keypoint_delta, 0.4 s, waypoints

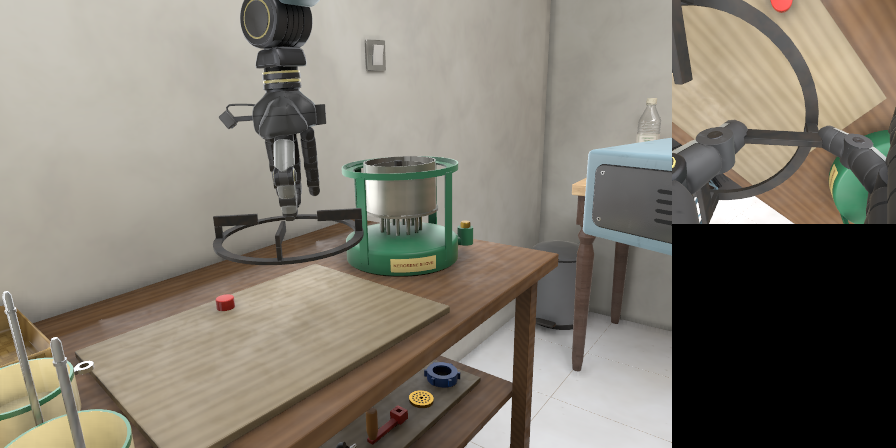R -83 164 781, 0 100 1, 2 -1 100, 60, tips 0 -44 176, 30 102 174, 0 39 177, -30 102 174. Camera 358, -2 26 97, 100 6 0

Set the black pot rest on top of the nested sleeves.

R567422609501499512500501484t500534490i500506496m500451480r500506496
